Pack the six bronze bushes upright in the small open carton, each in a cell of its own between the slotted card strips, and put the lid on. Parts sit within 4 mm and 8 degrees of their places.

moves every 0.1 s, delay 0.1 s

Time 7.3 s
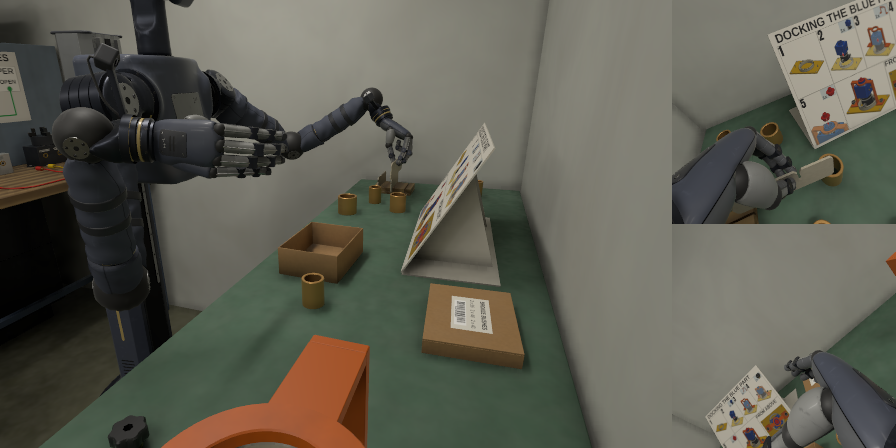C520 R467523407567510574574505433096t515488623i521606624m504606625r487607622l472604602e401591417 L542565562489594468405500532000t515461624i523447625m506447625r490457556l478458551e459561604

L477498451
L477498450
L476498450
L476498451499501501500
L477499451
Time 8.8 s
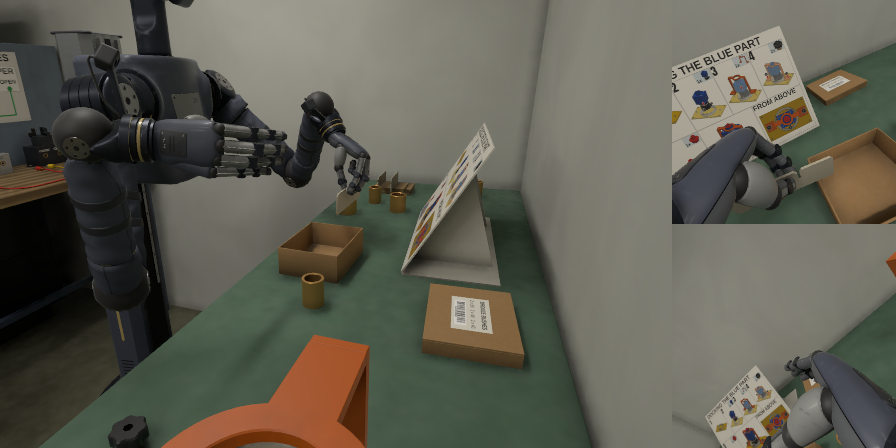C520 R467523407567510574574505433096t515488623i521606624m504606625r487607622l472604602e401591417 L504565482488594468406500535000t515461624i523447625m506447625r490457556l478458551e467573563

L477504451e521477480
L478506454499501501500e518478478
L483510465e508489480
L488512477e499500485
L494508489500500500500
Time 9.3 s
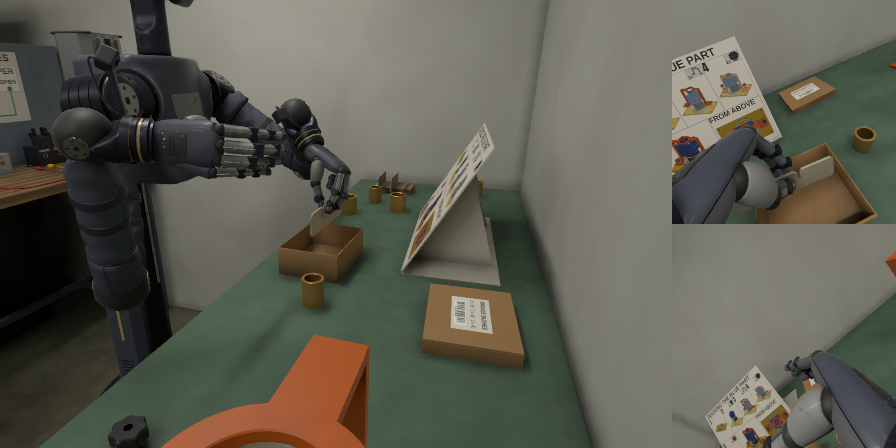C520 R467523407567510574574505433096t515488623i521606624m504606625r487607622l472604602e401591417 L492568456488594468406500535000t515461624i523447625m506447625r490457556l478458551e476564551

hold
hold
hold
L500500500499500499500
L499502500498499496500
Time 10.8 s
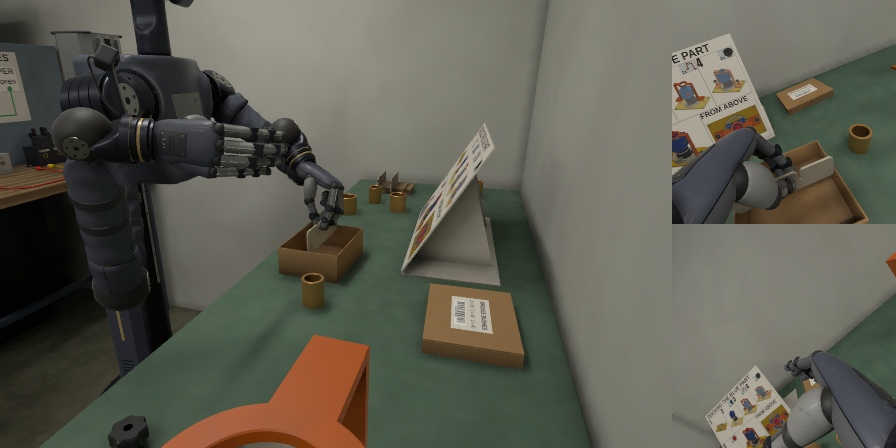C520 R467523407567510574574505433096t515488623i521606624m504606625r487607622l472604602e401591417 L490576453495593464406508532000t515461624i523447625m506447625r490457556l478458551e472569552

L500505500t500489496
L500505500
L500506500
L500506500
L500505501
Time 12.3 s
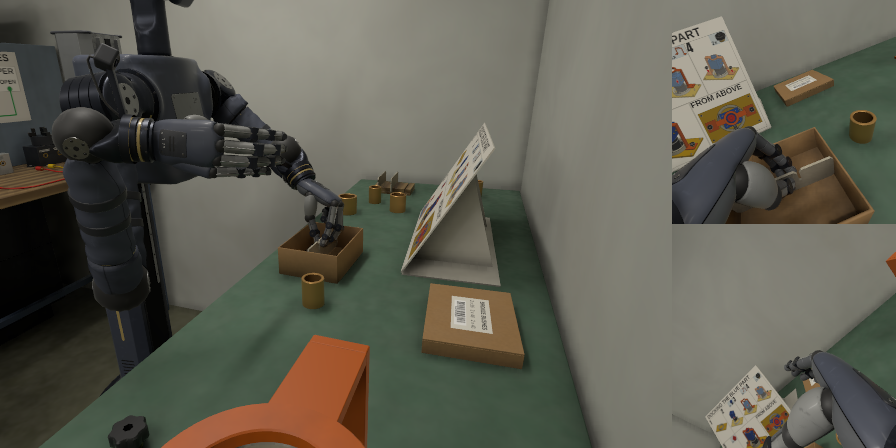C520 R467523407567510574574505433096t515488623i521606624m504606625r487607622l472604602e401591417 L490586453495593465406507532000t515461624i523447625m506447625r490457556l478458551e469572555

hold
hold
hold
L499500501
L499500501500499500500
hold
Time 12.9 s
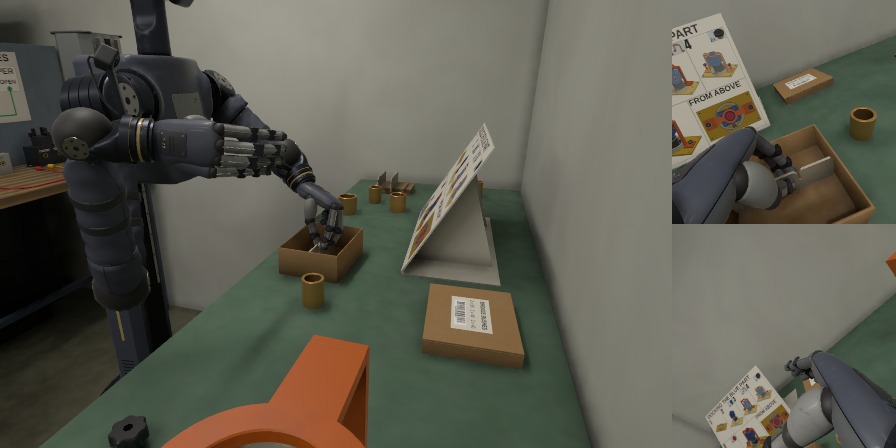C520 R467523407567510574574505433096t515488623i521606624m504606625r487607622l472604602e401591417 L490587454495593464405507532000t515461624i523447625m506447625r490457556l478458551e468573555

Lt501492497i499504498m500503498
Lt500497499i500502499m500501499
Lt500501500i500499500m500499500
Lt500502500i500498500m500498500
Lt500503500i500496500m500497500
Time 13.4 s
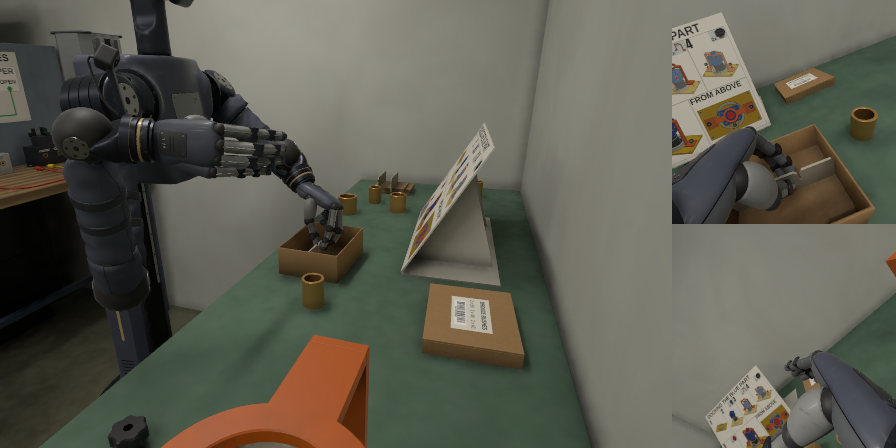C520 R467523407567510574574505433096t515488623i521606624m504606625r487607622l472604602e401591417 L490587454495593464405507532001t515462624i524447625m507446625r490457556l478458551e468573555

Lt500504500i500495500m500496500
Lt500505500i500493500m500494500r500500503l500501504
Lt500503500r500501504l500501503
Li500497500r500502507l501502506
Lr500501504l500500503
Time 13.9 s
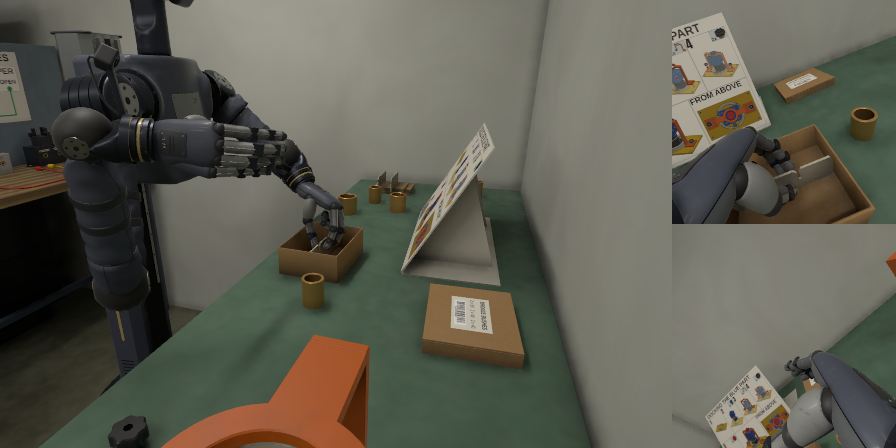C520 R467523407567510574574505433096t515488623i521606624m504606625r487607622l472604602e401591417 L490587454495593464405507532013t515467624i524439625m507439625r490459560l478460554e468573555

Lr500499504l500500503
Lr500500502l500500502
Lr500500502
hold
Lr500501501l500500501
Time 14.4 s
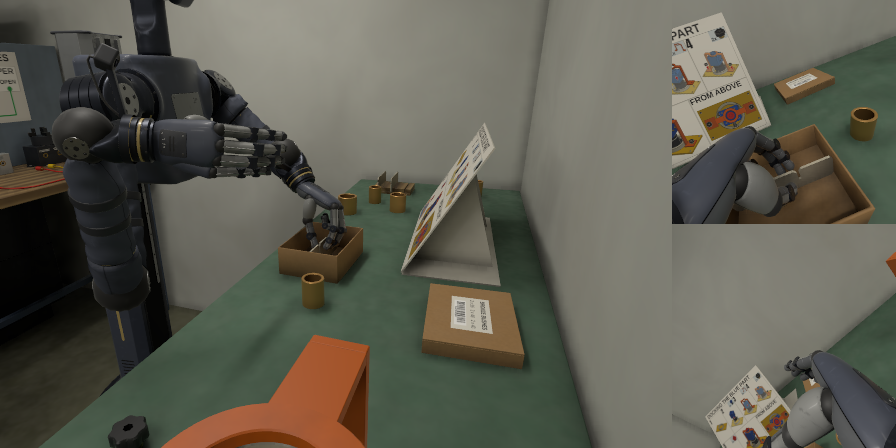C520 R467523407567510574574505433096t515488623i521606624m504606625r487607622l472604602e401591417 L490587454495593464405507532014t515468624i524439625m507439625r490459564l478460558e468573555

L500498500r500501501
L500485501e507492497
L501470504t500504500i500496500m500496500r500500501e512487496
L507469519501500500500t500505500m500495500l501501501e512487509
L514478536502500500500i500496500e509489526
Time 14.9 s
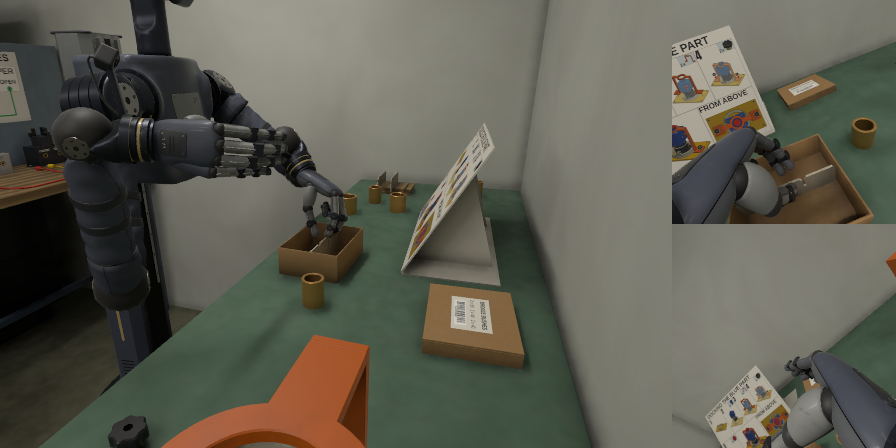C520 R467523407567510574574505433096t515488623i521606624m504606625r487607622l472604602e401591417 L492577457496594465405507531019t515470624i524436625m507436625r490460566l478461559e472569556

L518487546502500500500e505491538
L519493548502500500500e501492543
L519496548502500500500
L519497548502500501500
L519497548503500501500
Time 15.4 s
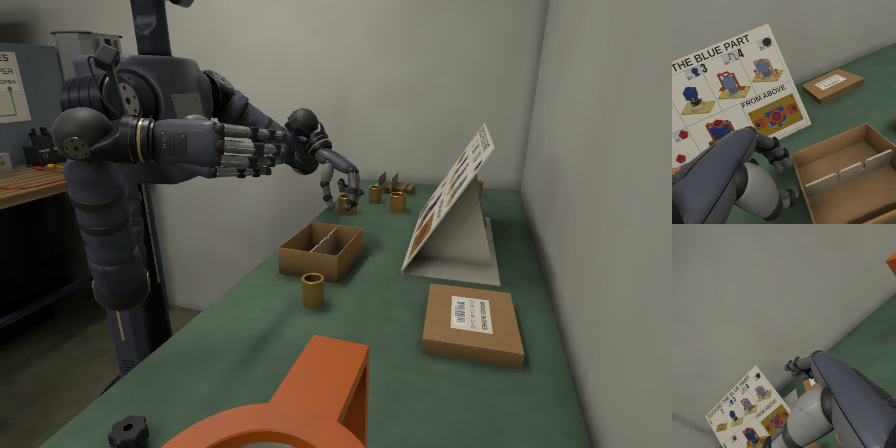C520 R467523407567510574574505433096t515488623i521606624m504606625r487607622l472604602e401591417 L502572483496595468405506531023t515472624i524434625m507434625r490460566l479461560e472564579

L519497548
L519497548502500500500
L519497549503500500500e486482542
L519498548e484480541
L519498548502500500500
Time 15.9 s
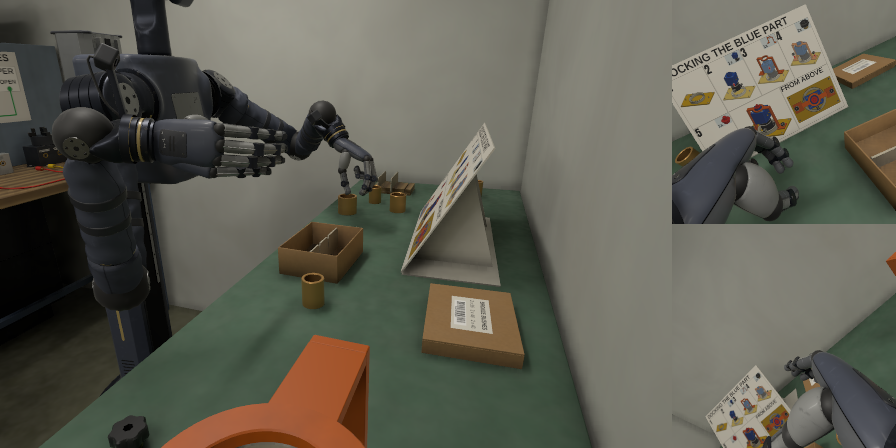C520 R467523407567510574574505433096t515488623i521606624m504606625r487607622l472604602e401591417 L511571508495596472405505532023t515472624i524434625m507434625r490460566l479461560e466558598

L519499549502500500500
L519499548502500500500
L519500548502500500500
L519500548502500500500
L519500548503500500500
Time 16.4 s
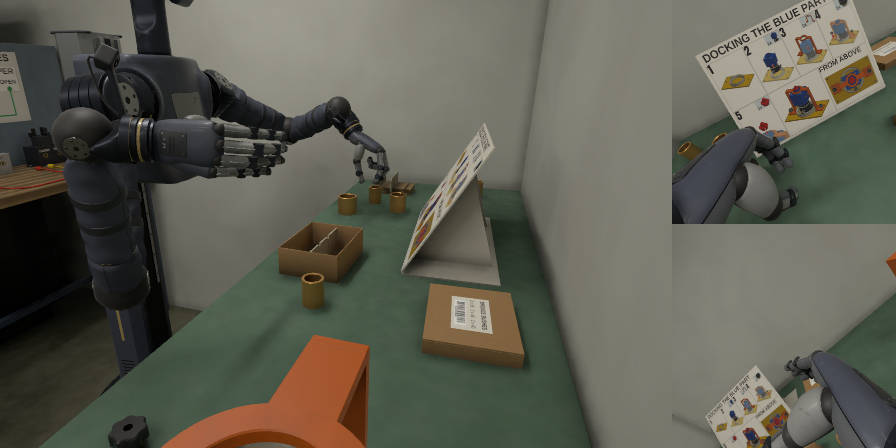C520 R467523407567510574574505433096t515488623i521606624m504606625r487607622l472604602e401591417 L523571537495597476405503532023t515472624i524434625m507434625r490460566l479461560e454546619

L519501548
L519501548502500500500
L519501549502500500500
L519503548502500500500
L519503548502499499500
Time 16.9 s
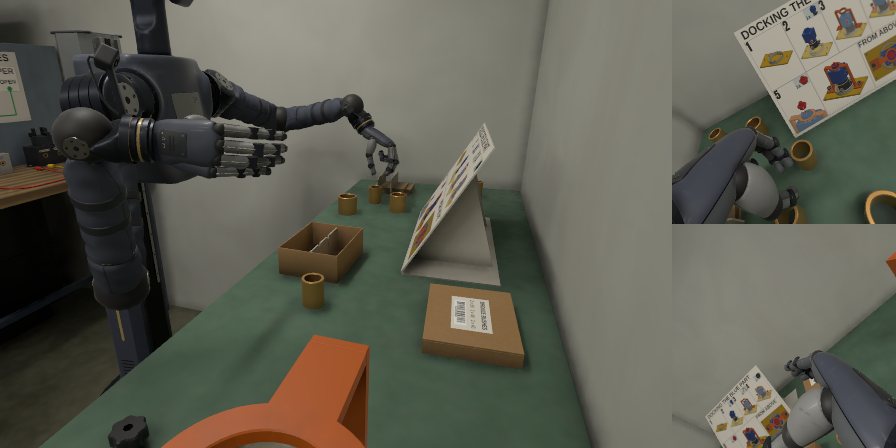C520 R467523407567510574574505433096t515488623i521606624m504606625r487607622l472604602e401591417 L533571565495598480405502533023t515472624i524434625m507434625r490460566l479461560e447538626

L520503548503499499500
L519503548503500500500
L519503548502500500500
L519503548502500500500
L519503548503500500500
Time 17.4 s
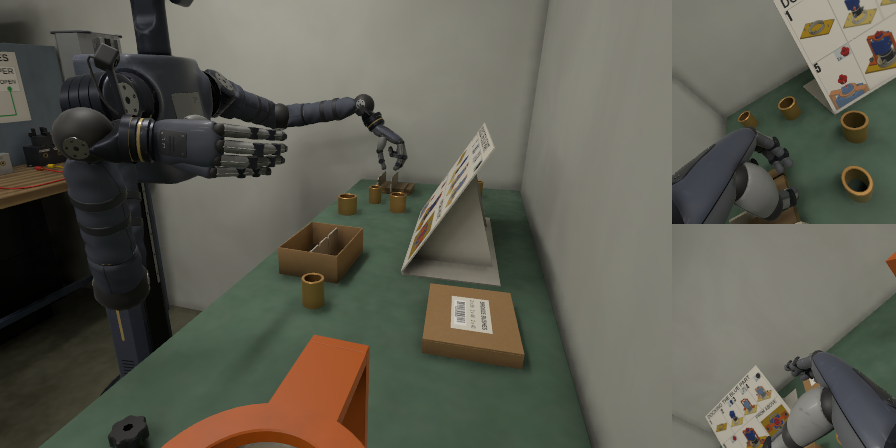C520 R467523407567510574574505433096t515488623i521606624m504606625r487607622l472604602e401591417 L544573592495599484405501532023t515472624i524434625m507434625r490460566l479461560e447537626

L519503547
L516505539502500500500
L511506528
L506504515
L502501505
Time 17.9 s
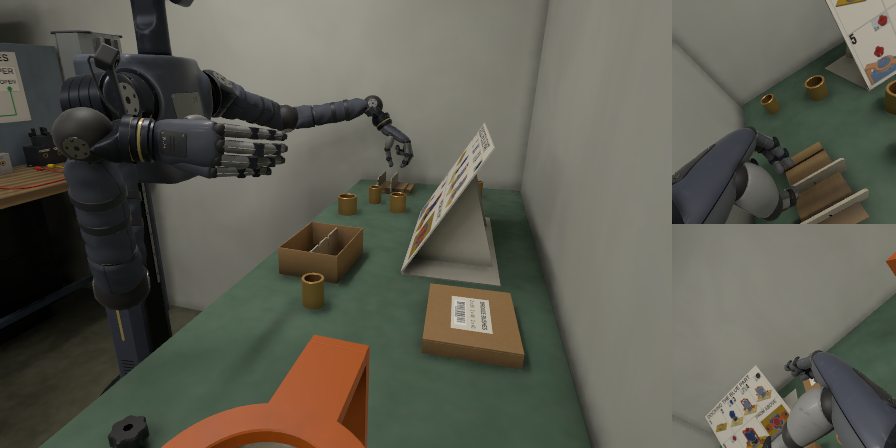C520 R467523407567510574574505433096t515488623i521606624m504606625r487607622l472604602e400591417 L551575610495599486405500532023t515472624i524434625m507434625r490460566l479461560e453538623

hold
hold
L500508500501500499500t500497500i500503500m500503500
L500516500i500501500m499502500l500500499
L499517500i500503500m500503500l500499500
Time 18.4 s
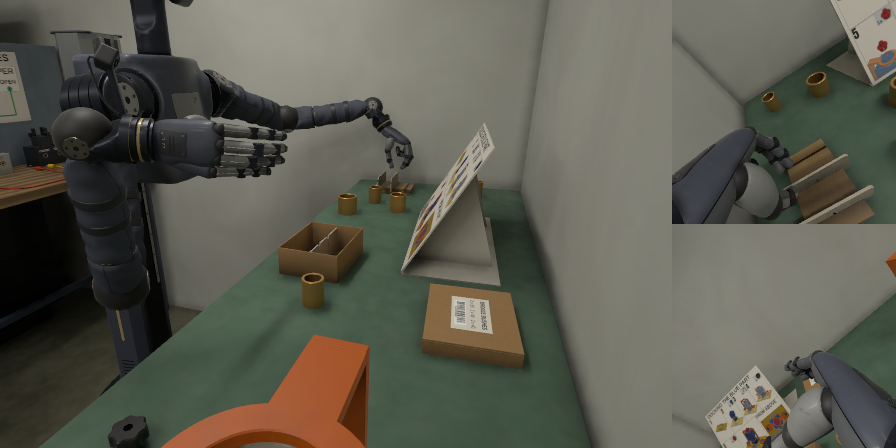C520 R467523407567510574574505433096t515488623i521606624m504606625r487607622l472604602e401591417 L551579610496599487405500532020t515471624i524436625m507436625r490460566l479461560e453539622

L500514500i500501500m500501500
L500513500t501495499i500503499m500503499r500500498l500500499
L500511500t501500500i500501500m500501500r500501500l500501500
L500507500t500496499i500502499m500502499r500500499l500500499
Lt500500501i500501501m500501501r500500501l500500501
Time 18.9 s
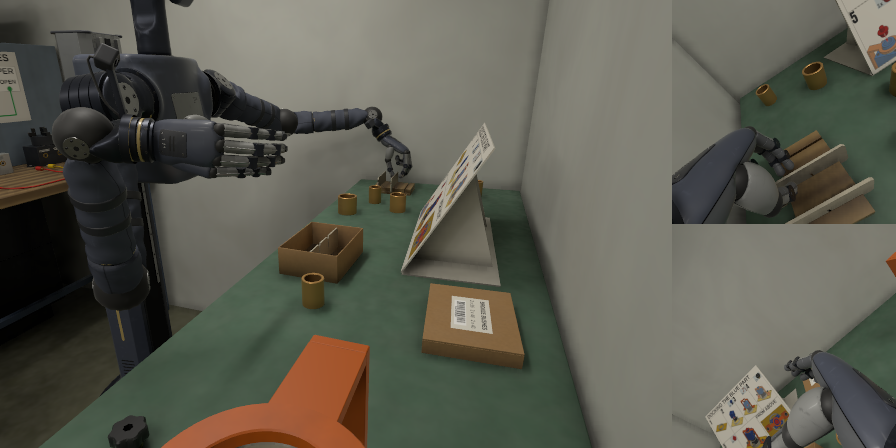C520 R467523407567510574574505433096t515488623i521606624m504606625r487607622l472604602e401591417 L551586610496599487405500532014t516468624i524438625m506438625r490460566l479461559e453541622

Lt500499500i499500500m500501500
Lt500500501i500501501m500502501
Lt500496500i500505500m500505500
Li501504500
Lt500496500i500506500m500505500
Lt500496500i500505500m500505500
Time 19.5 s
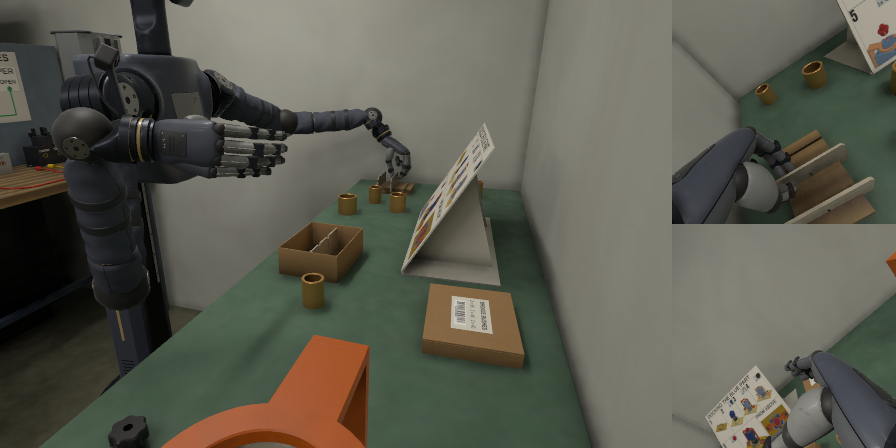C520 R467523407567510574574505433096t515488623i521606624m504606625r487607622l472604602e401591417 L551586610496599487405500532007t515464624i524442625m506443625r490460566l478461560e453541622

Li500505500m500505500
Lt499496500i500505500m500504500
Lt500497499i500502499m500501499
Lt501492497i499503498m499503498r500500498l501500498
Lt501488495i498504497m499505497r500500497
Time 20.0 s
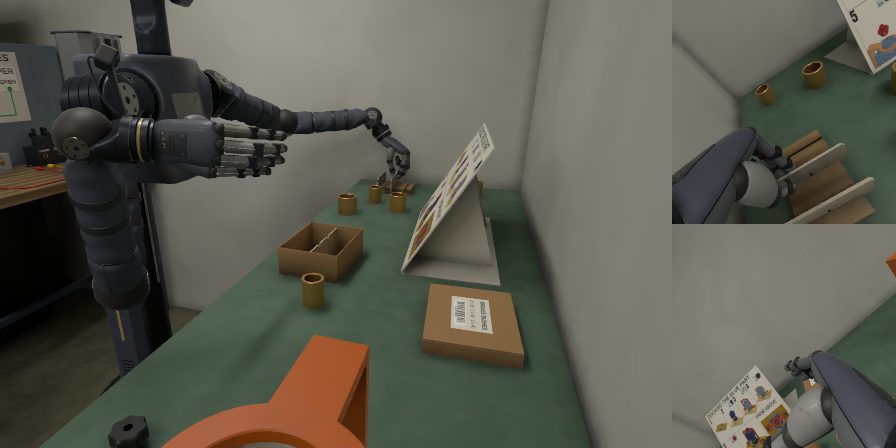C520 R467523407567510574574505433096t515488623i521606624m504606625r487607622l472604602e401591417 L551585610496599487405500532000t515462625i524447626m507447626r490460566l478461560e453541622

Ll501500497
Li499506498m500506497r500500497l501500497
Lt501490497r500500497
Lr500500497l500500498
Lr500500497l500500498
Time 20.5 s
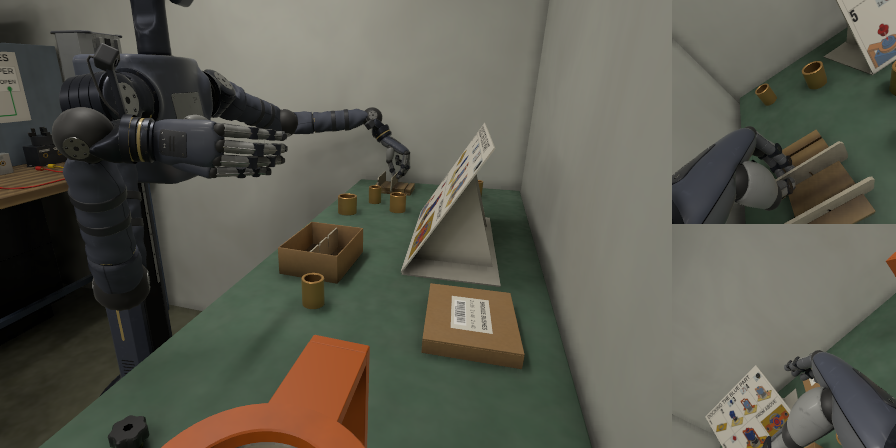C520 R467523407567510574574505433096t515488623i521606624m504606625r487607622l472604602e401591417 L551586610496599487405500532000t515461624i524447625m507447625r490460562l479461556e453541622

L499497500
L500483500r500499497l500499498e500490504
L499467498
L496460489500503500500
L492462477500506500500r499499498l500499498
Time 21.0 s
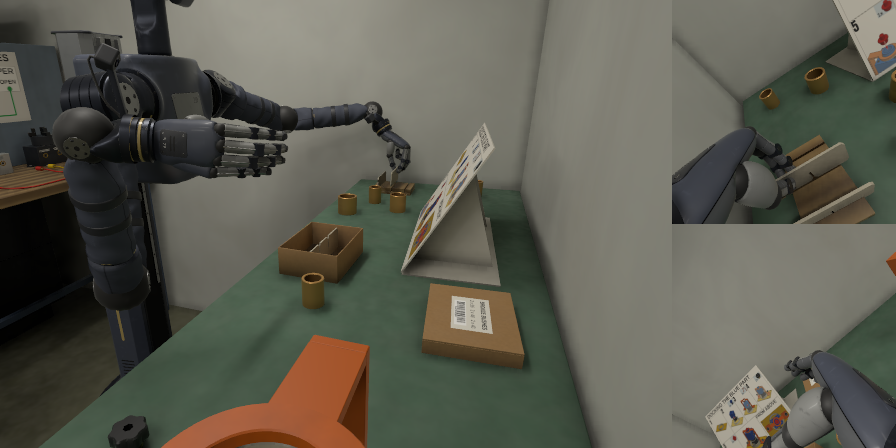C520 R467523407567510574574505433096t515488623i521606624m504606625r487607622l472604602e401591417 L551576609496599487406500533000t515461624i524447625m507447625r491459558l479460553e452537623

L488473465500510501500
L485486455500513501500
L484494451500514500500r500498499l500499499
L483496451500514500500
L483497450499514500500
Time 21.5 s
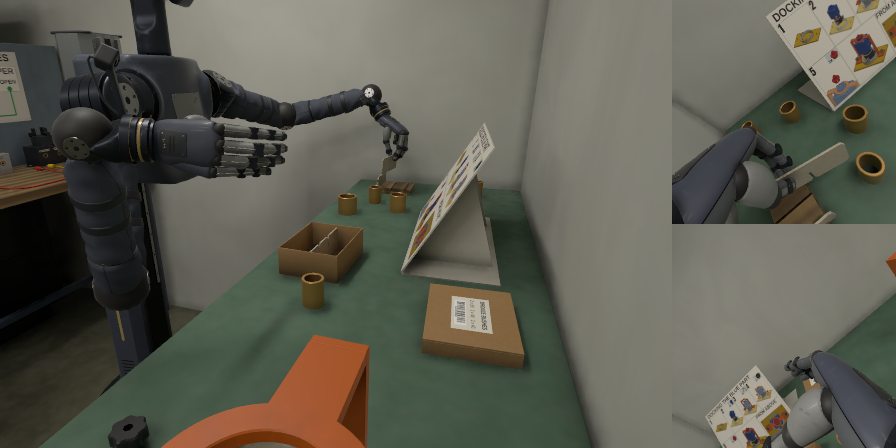C520 R467523407567510574574505433096t515488623i521606624m504606625r487607622l472604602e401591417 L544566587493599489415500552000t515461624i524447625m507447625r490458556l478458551e453536623

L483497450499514501500
L483497451500514501500
L483497451500514500500
L484497451499514500500e513505488
L483497451499514500500
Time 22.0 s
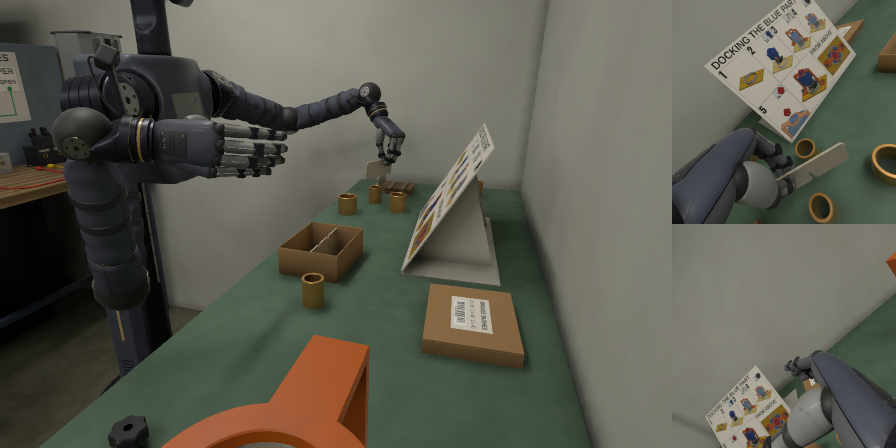C520 R467523407567510574574505433096t515488623i521606624m504606625r487607622l472604602e401591417 L534564560490599491432500573000t515461624i524447625m507447625r490457556l478458551e458540618

L483498451500514500500t502489496
L483499450500514500500
L484498450499513500500
L483499451499513501500
L483500451500514501500
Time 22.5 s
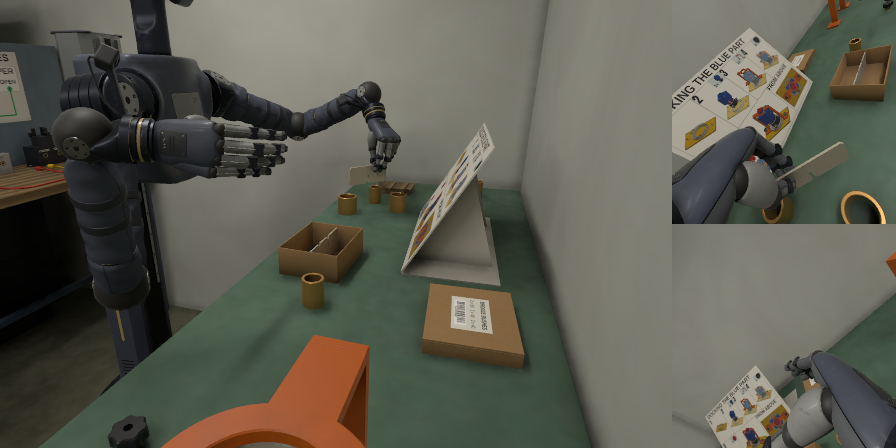C520 R467523407567510574574505433096t515488623i521606624m504606625r487607622l472604602e400591417 L526563535489599493451500587000t516461624i524447625m507447625r490457556l478458551e466544609

L483501450500514500500
L483501450500514500500
L483501451499514500500
L483501451499514500500
L483502451500514500500
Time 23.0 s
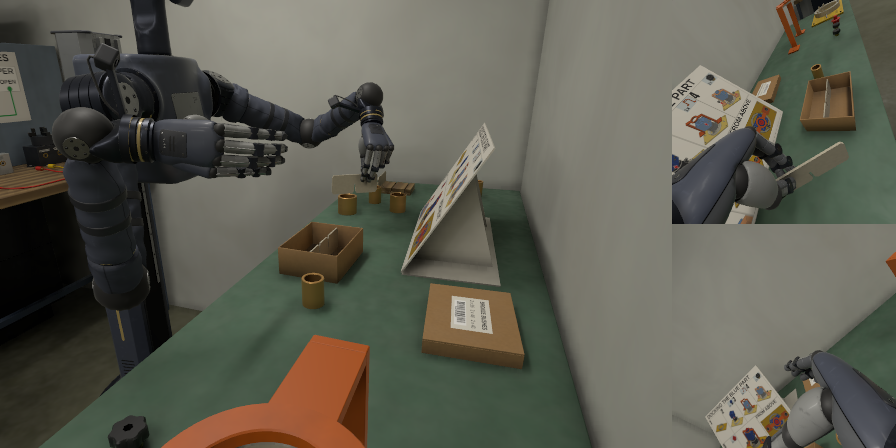C520 R467523407567510574574505433096t515488623i521606624m504606625r487607622l472604602e400591417 L516563508487599497476500597000t516461624i524447625m507447625r490457556l478458551e477547592

L483502451500514500500
L483503451500513500500
L483503450500513499500e511497460
L483503450499514499500
L483502451499514500500
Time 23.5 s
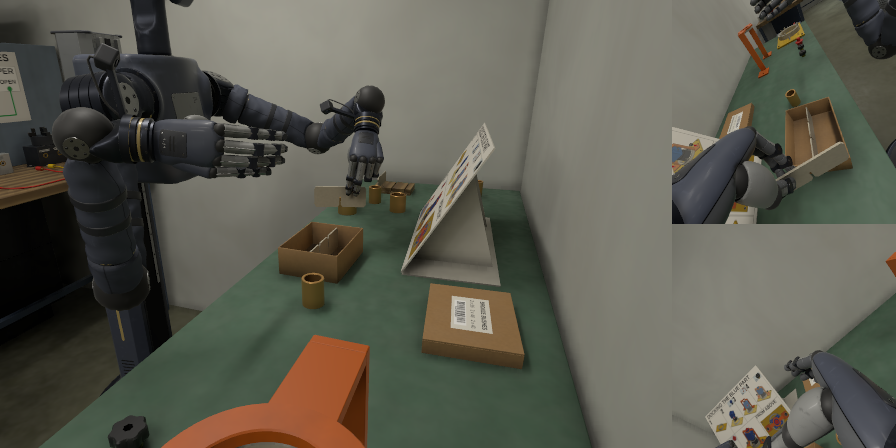C520 R467523407567510574574505433096t515488623i521606624m504606625r487607622l472604602e401591417 L506565477487599501506500600000t516461624i524447625m507447625r490457556l478458551e486547564

L483503451500514500500
L483503451500514500500
L483505453499513500500
L487509464499510500500
L491512477500506500500e498494479
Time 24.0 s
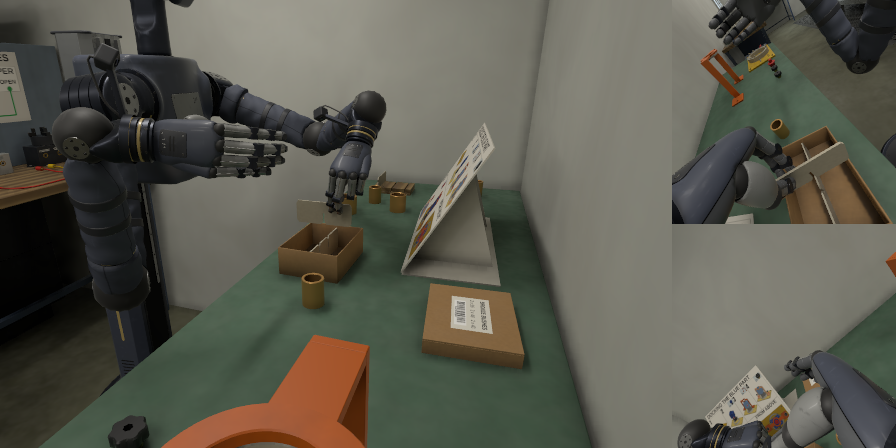C520 R467523407567510574574505433096t515488623i521606624m504606625r487607622l472604602e401591417 L497568451487599504531500595000t516461624i524447625m507447625r490457556l478458551e485544539

L496508489
L500502498499500499500
L500500501
hold
L500500500499500500500
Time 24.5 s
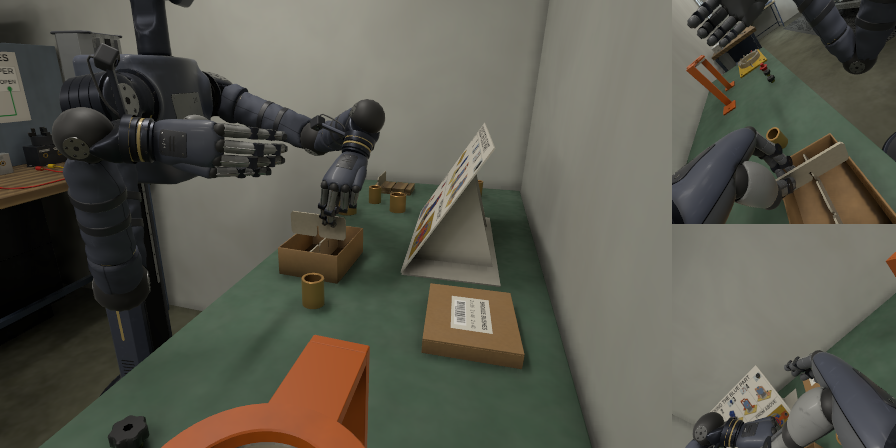C520 R467523407567510574574505433096t515488623i521606624m504606625r487607622l472604602e401591417 L495571447487599505535500594000t516461624i524447625m507447625r490457556l478458551e485543537

L500502500496500500500
L500504501494500500500
L500505502495500500500
L500506501
L499506500
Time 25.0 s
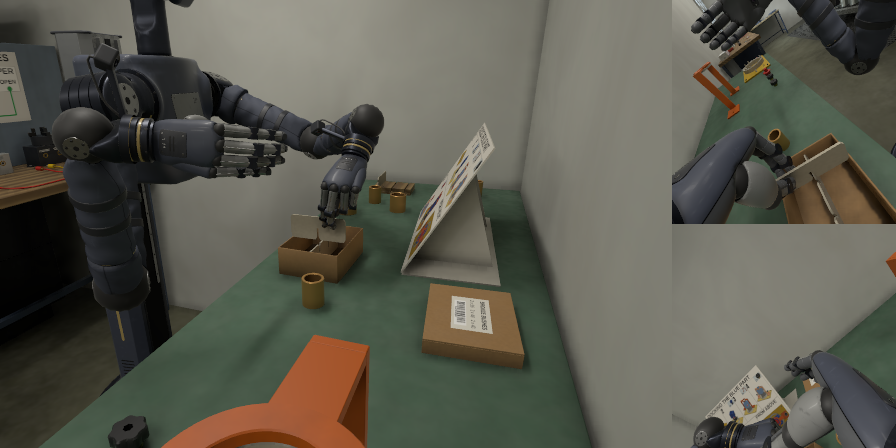C520 R467523407567510574574505433096t515488623i521606624m504606625r487607622l472604602e401591417 L495572447487599498535506594000t516461624i524447625m507447625r490457556l478458551e484546540

L499506500
L500505500
L500505500
L500506500
L500506500
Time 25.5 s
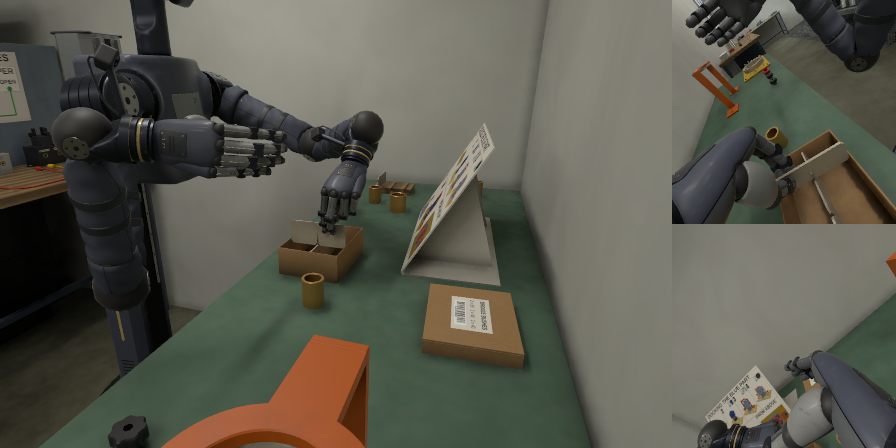C520 R467523407567510574574505433096t515488623i521606624m504606625r487607622l472604602e401591417 L495575447487599498535507594000t516461624i524447625m507447625r490457556l478458551e484548540

L500505500
L500505500
L500506500
L500506500
L500505500
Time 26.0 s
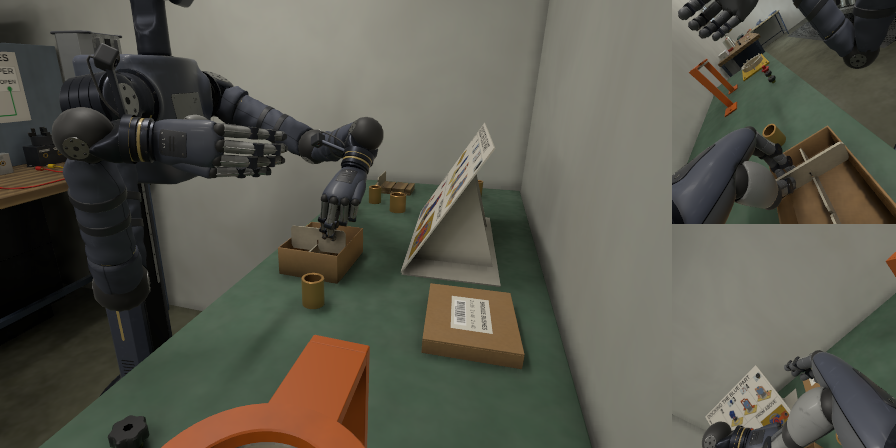C520 R467523407567510574574505433096t515488623i521606624m504606625r487607622l472604602e401591417 L495579447487599498535506594000t516461624i524447625m507447625r490457556l478458551e483550540

L500505501
L500505501
L500505500
L500505500
L500506500
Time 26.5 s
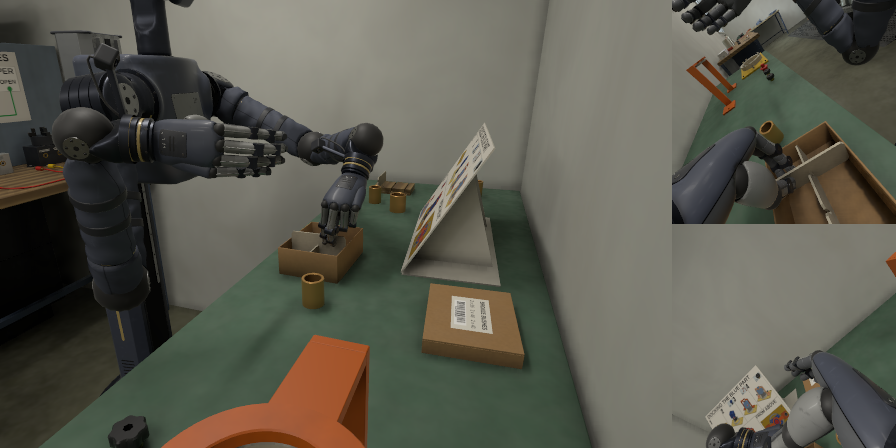C520 R467523407567510574574505433096t515488623i521606624m504606625r487607622l472604602e401591417 L495581447487599498535506594000t516461624i524447625m507447625r490457556l478458551e482551540

L500506500
L499505500
L499505500
L500506500
L500506500
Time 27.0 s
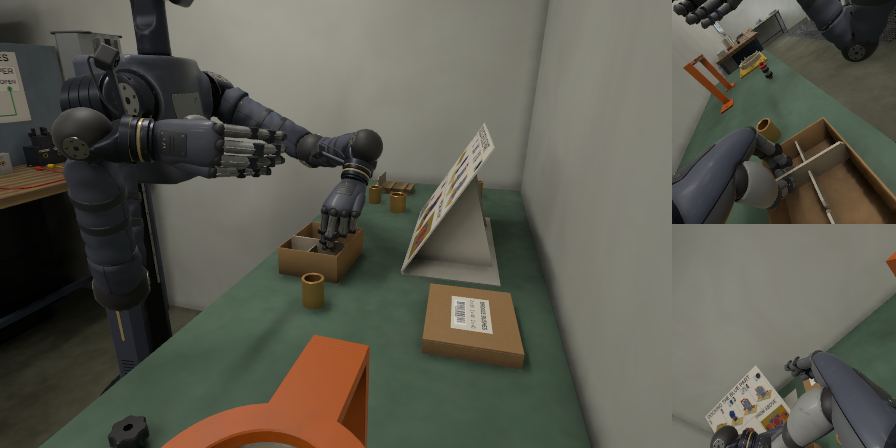C520 R467523407567510574574505433096t515488623i521606624m504606625r487607622l472604602e401591417 L495585447487599498535507594000t516461624i524447625m507447625r490457556l478458551e482552540

L500505500
hold
hold
hold
Lt501495499i499503499m500503499
Lt500501500i500499500m500499500
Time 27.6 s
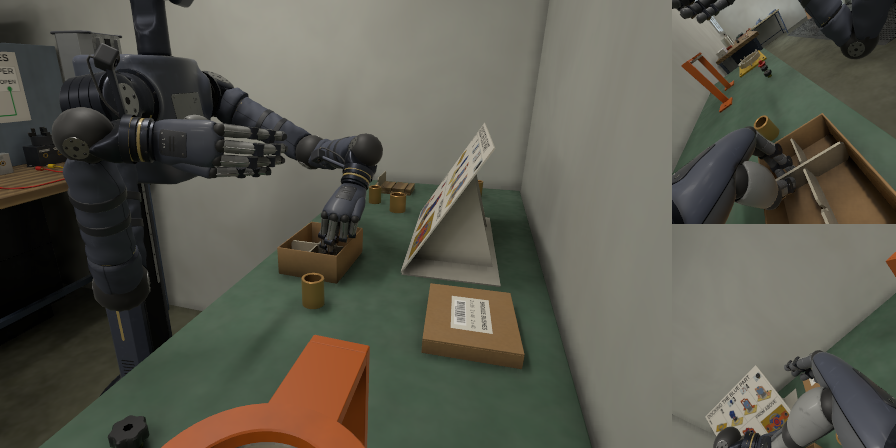C520 R467523407567510574574505433096t515488623i521606624m504606625r487607622l472604602e401591417 L495587447487599498535506594000t516461624i524447625m507447625r490457556l478458551e481553540

Lt500502500i500498500m500498500
Lt500503500i500497500m500497500
Lt500503500i500496500m500496500
Lt500505500i500494500m500493500r500502502l500501502
Lt500503500r500501504l500501503
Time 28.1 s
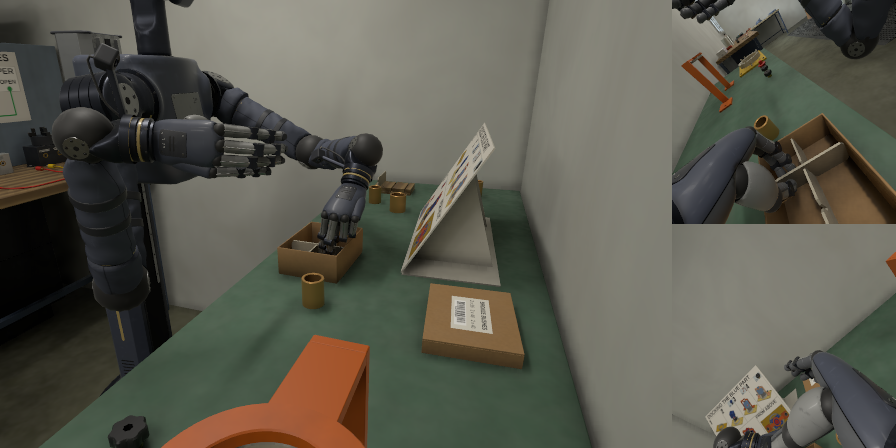C520 R467523407567510574574505433096t515488623i521606624m504606625r487607622l472604602e401591417 L495587447487599498535506594006t516465624i524443625m507443625r490457556l478458551e481553540

Lr500503505l501502506
Lr500501506l501501503
Lt499501500m499500500
Lr500500504l500500502
Lr500500502
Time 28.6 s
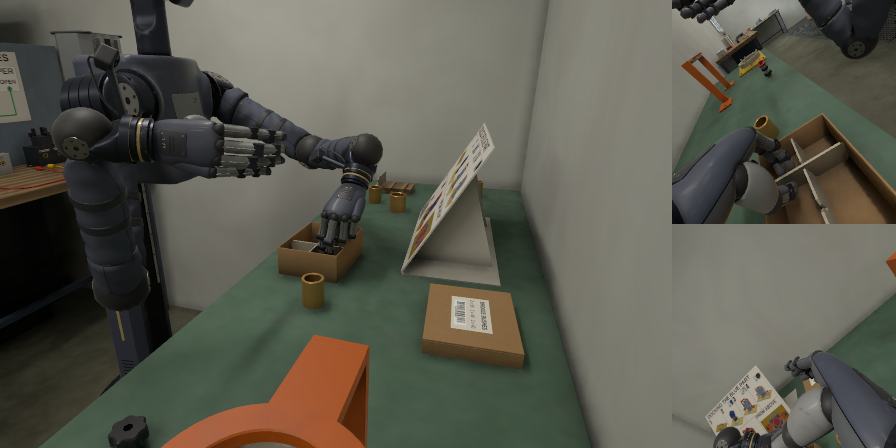C520 R467523407567510574574505433096t515488623i521606624m504606625r487607622l472604602e401591417 L495587447487599498535506594014t515467624i524439625m506438625r490460564l478460556e481553540

Lr500500502
Lr500500502l500500502
hold
L500489501
L501473503t500501500i499499500m500499500
L505468516500496500500t500502500i499498500m500498500l501501501
L509475534500490500500
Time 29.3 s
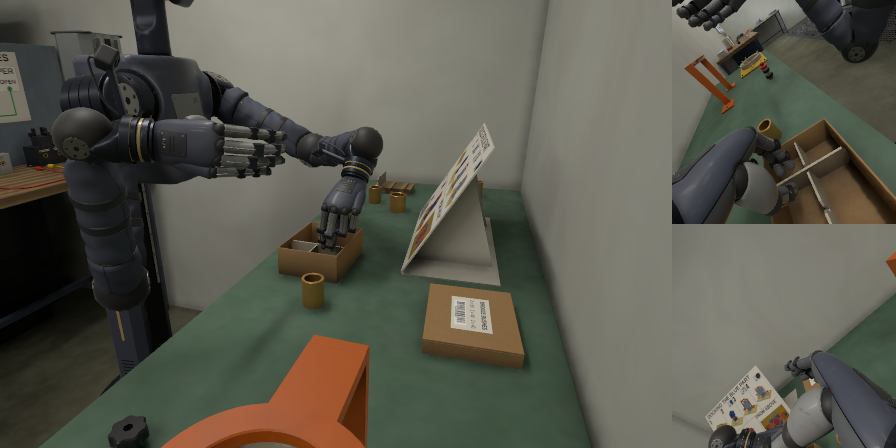C520 R467523407567510574574505433096t515488623i521606624m504606625r487607622l472604602e401591417 L496579448487599498534507594015t515468624i524439625m506438625r490460566l478460559e483550543

L513484547500487500500e505499549
L514492552501486501500
L514496552501486501500
L513497551501486501500
L514497551501486501500
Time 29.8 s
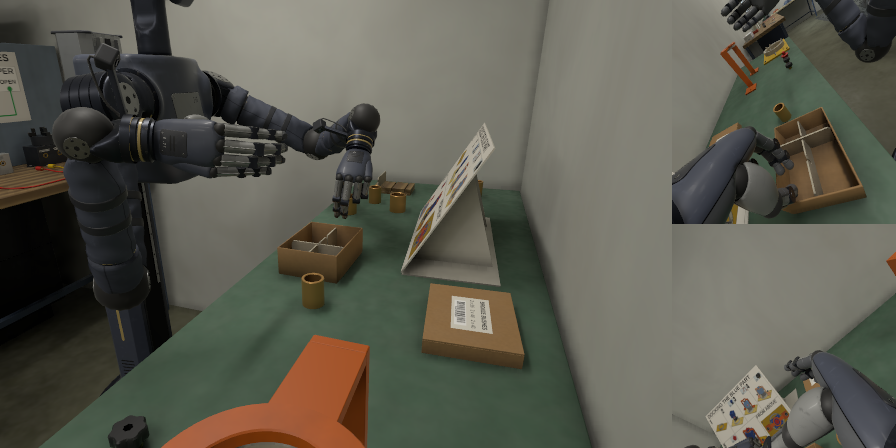C520 R467523407567510574574505433096t515488623i521606624m504606625r487607622l472604602e401591417 L502573472488599495512506599018t515470624i523437625m506436625r490460566l479461560e483551566

L514497552501486501500
L514497552501486500500
L514498552501486500500
L514498551501486501500
L514498551501487501500
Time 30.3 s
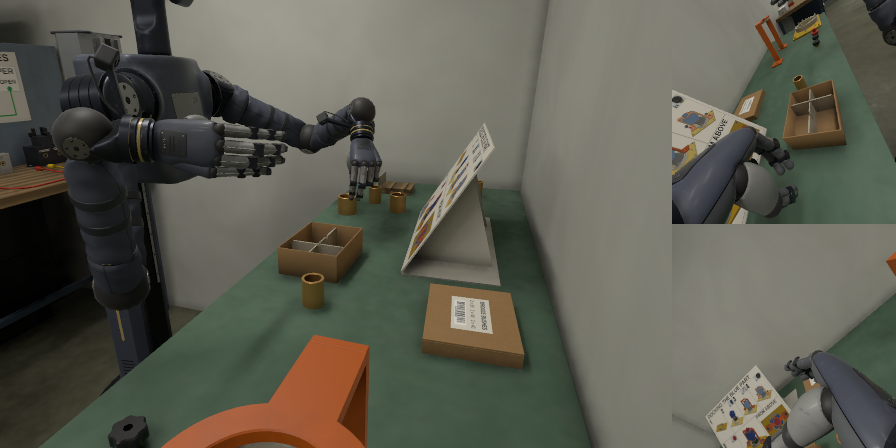C520 R467523407567510574574505433096t515488623i521606624m504606625r487607622l472604602e401591417 L510571500489599493484505599018t515470624i523437625m506436625r490460566l479461560e475551591

L514498552501487501500
L514499552501486501500
L514500551501486500500e476487534
L514500551501486500500
L514500552500486501500
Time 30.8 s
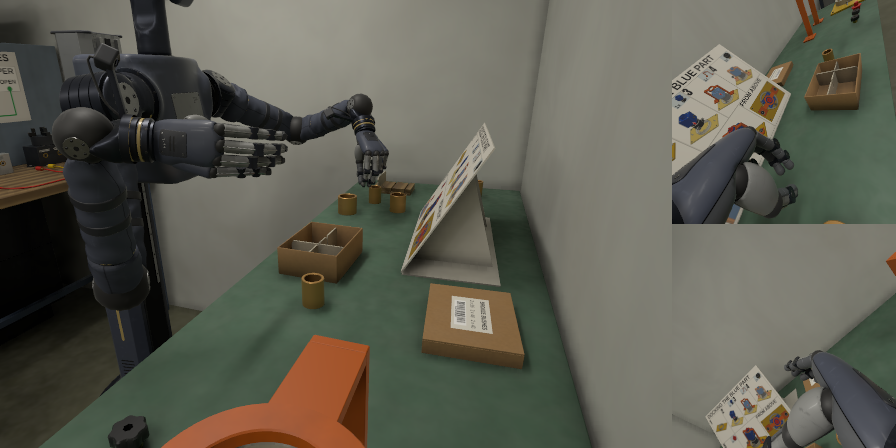C520 R467523407567510574574505433096t515488623i521606624m504606625r487607622l472604602e401591417 L518570529490599492459503591018t515470624i523437625m506436625r490460566l479461560e463546611

L514501552500486501500
L514502552501486500500
L514502551501485500500
L514502551500485501500
L514503551500486501500
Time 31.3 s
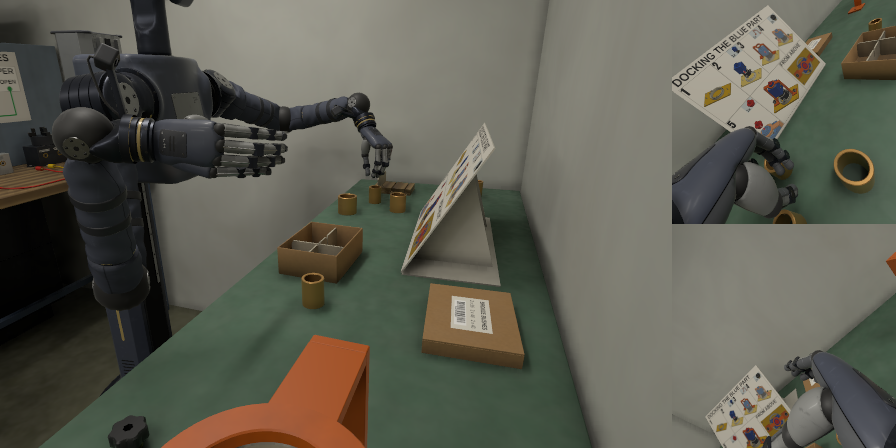C520 R467523407567510574574505433096t515488623i521606624m504606625r487607622l472604602e401591417 L525571558492599490435503576018t515470624i523437625m506436625r490460566l479461560e450538624

L514503552501486501500
L514503552501486501500
L514503551501486500500
L514503551501486500500
L513503552500486501500
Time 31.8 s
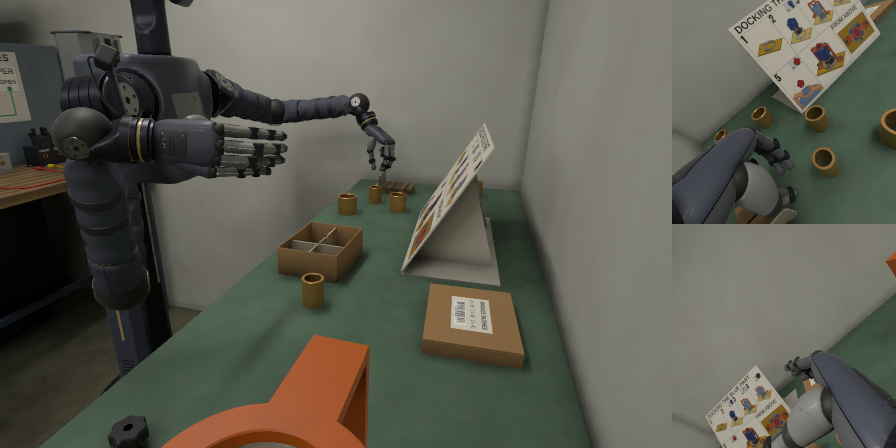C520 R467523407567510574574505433096t515488623i521606624m504606625r487607622l472604602e401591417 L533572586493599488417501556018t515470624i523437625m506436625r490460566l479461560e442532630

L514503551500486500500e497493503
L512504545501487500500
L509506535501490500500
L506505521501494500500
L503502508
